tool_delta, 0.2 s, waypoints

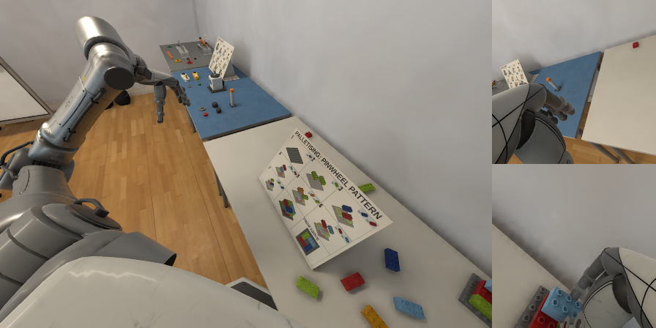R 762 612 40, 1 100 1, 85 -1 53, 13, tips 15 30 134, 17 71 135, 7 49 67, -11 47 60. L -241 299 510, 0 100 0, -40 0 -91, 104, tips 9 10 133, 25 -112 135, 7 -113 135, -11 -113 131. Base. Camera 666, 0 75 67, 100 0 0

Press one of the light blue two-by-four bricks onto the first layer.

R502501504500500500487t505539483i506463483m500500500r500499500 L500500500 B500499500
